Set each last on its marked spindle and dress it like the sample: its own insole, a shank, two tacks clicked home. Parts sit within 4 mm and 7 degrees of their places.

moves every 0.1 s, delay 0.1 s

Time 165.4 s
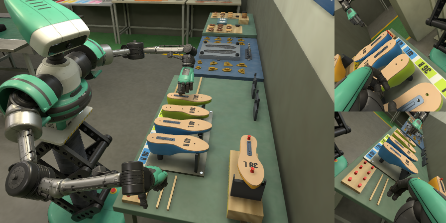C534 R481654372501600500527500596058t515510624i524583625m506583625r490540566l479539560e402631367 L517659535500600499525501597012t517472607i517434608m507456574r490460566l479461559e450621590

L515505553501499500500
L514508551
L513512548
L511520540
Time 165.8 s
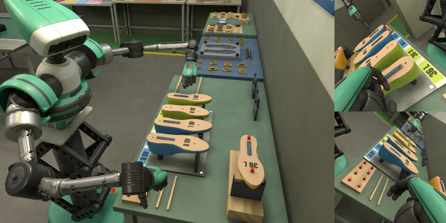C534 R481654372501600500527500596058t515510624i524583625m506583625r490540566l479539560e402631367 L522662554500600499525501597012t517472607i517434608m507456574r490460566l479461559e450620590

L509527531
L506536521
L503540513500500500500
L501536506
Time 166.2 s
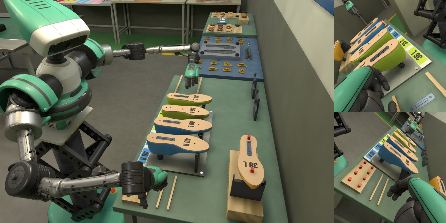C534 R482654372501600500527500596058t515510624i524583625m506583625r490540566l479539560e402631367 L525673568500600500525500597012t517472607i517434608m507456574r490460566l479461559e453623587

L501526502
L500513500
hold
hold
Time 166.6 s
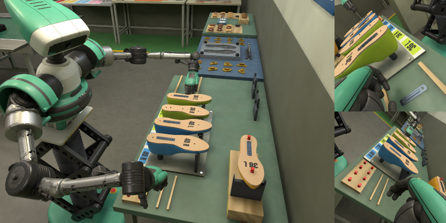C534 R482654372501600500527500596058t515510624i524583625m506583625r490540566l479539560e402631367 L526685570500600499525501597012t517472607i517434608m507456574r490460566l479461559e455627584

hold
L497506501500499500500
L493513502
L488520504500499500500e489504512
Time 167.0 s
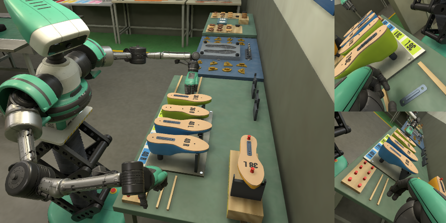C534 R482655372501600500527500596058t515510624i524583625m506583625r490540566l479539560e402631367 L525686570500600500524500597012t517472607i517434608m507456574r490460566l479461559e453628585

L486523505500498500500
L487522504
L490519503500499500500
L495515501
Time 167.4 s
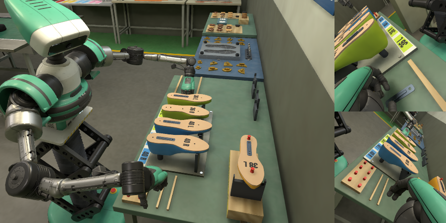C534 R482654372501600500527500596058t515510624i524583625m506583625r490540566l479539560e402631367 L520694572500600500522500598012t517472607i517434608m507456574r490460566l479461559e449629589

L498511500
L500506500
hold
hold
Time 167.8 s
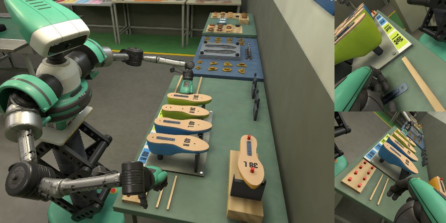C534 R481654372501600500527500596058t515510624i524583625m506583625r490540566l479539560e402631367 L519699572500600500522500598012t518472606i517434607m507456574r490460566l479461559e449631589

hold
L500502500
L500503500t500497500i500502501
Lt500495500i500504501
hold
Li500504501
Li500504500
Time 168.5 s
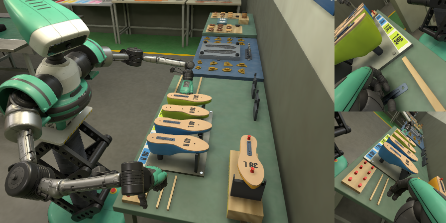C534 R481654372501600500527500596058t515510624i524583625m506583625r490540566l479539560e402631367 L519699572500600500522500598007t517468606i518437607m507456574r490460566l479461559e449631589

Lt500499500i500504500
L499503501t500498500i500504501
Lt500501500i500501500
Lt501497498i501504498m500500499r500500498l500500498
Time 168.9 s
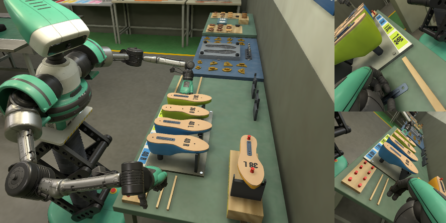C534 R481654372501600500527500596058t515510624i524583625m506583625r490540566l479539560e402631367 L519699571500600499522501598004t518467606i518440607m507456574r490460566l479461559e449631589

Lt501493496i501506496m500500497r500500497
Lt501492496i501507497l501500497
Lt501491496i502508497m500500497r500500497
Lm500500497r500500497l501500498
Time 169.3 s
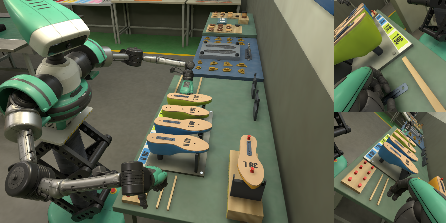C534 R481654372501600500527500596058t515510624i524583625m506583625r490540566l479539560e402631367 L519699572500600499522501598004t518467606i518440607m507456571r490460563l479461557e449631589

L500499501m500500497r500500497l500500498
L499493501m500500497r500500497l500500498
L500484501i500509496m500500497r500500497l500500498
L500474500
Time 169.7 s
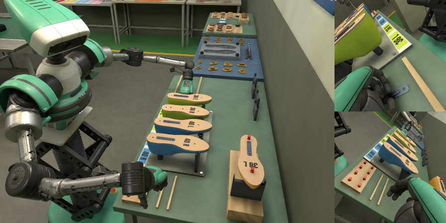C534 R482655372501600500527500596058t515510624i524583625m506583625r490540566l479539560e402631367 L519697572500600500522500598004t518467606i520440608m507456567r490460560l479461554e448630590

L500462499t501490495m500500497r500499498l500499498
L499452498
L498449492
L497451484m500499498r499499498l500499499e496483508
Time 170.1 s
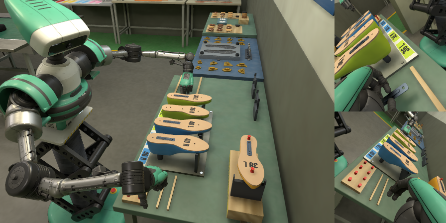C534 R482654372501600500527500596058t515510624i524583625m506583625r490540566l479539560e402631367 L519683571500600500522500598004t518467606i518440608m507456564r491459558l479460552e446626593

L495459475
L494467467
L492475458r500498499l500499499
L491481452
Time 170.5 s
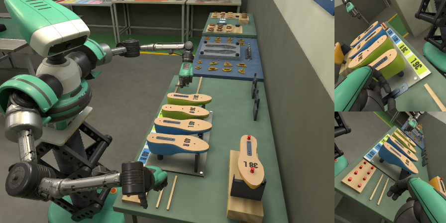C534 R482654372501600500527500596058t515510624i524583625m506583625r490540566l479539560e402631367 L517664560500600500522500598004t518467606i518440608m507455562r490458556l478459551e445620596

L490485447
L490487445
L490487445500501500500e511499490
L490487445e513499488
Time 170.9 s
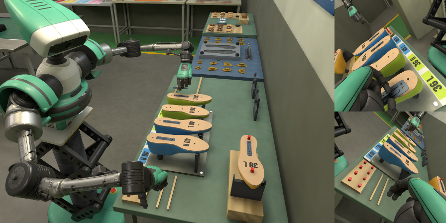C534 R482654372501600500527500596058t515510624i524583625m506583625r490540566l479539560e402631367 L513658537500600500522500598004t518467606i518440608m507455562r490457556l478458550e448620593

L490487445e515500485
L489490447e515503484
L491498455e512505485
L493510465e509506488
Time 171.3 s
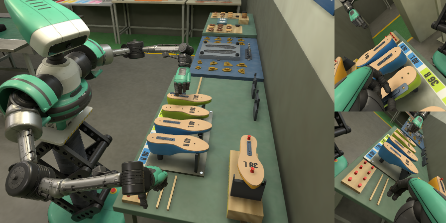C534 R482654372501600500527500596058t515510624i524583625m506583625r490540566l479539560e402631367 L509654517500600501523500597004t518467606i518440608m507455562r490457556l478458550e453620588

L496518479
L498520491
L499514498
hold
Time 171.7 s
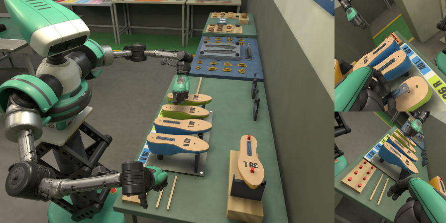C534 R482655372501600500527500596058t515510624i524583625m506583625r490540566l479539560e402631367 L508660507500600500523500597004t518467606i518440608m507455562r490457556l478458550e455623584

hold
hold
L501503499500501500500
L502507498500502500500
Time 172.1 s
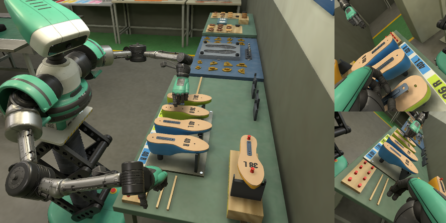C534 R481654372501600500527500596058t515510624i524583625m506583625r490540566l479539560e402631367 L508662507500600500523500597004t518467606i518440608m507455562r490457556l478458550e455624584

L501509499
L500509500
L500509500
L500509500
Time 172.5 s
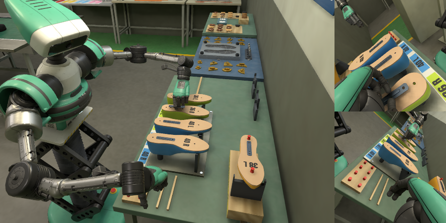C534 R482654372501600500527500596058t515510624i524583625m506583625r490540566l479539560e402631367 L508666506500600500524500597004t518467606i518440608m507455562r490457556l478458550e455625584

hold
hold
hold
Lt500495498i501505498
Lt499500500i500501500
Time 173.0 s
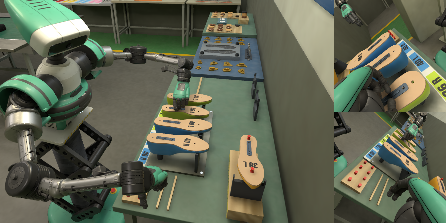C534 R482654372501600500527500596058t515510624i524583625m506583625r490540566l479539560e402631367 L508667506500600500524500597004t518467606i518440608m507455562r490457556l478458550e455626583

Lt500501500i500499500
Lt500502500i500498500
Lt500503500i499497500
Lt500505500i499494500m500501505r500501502l500501501
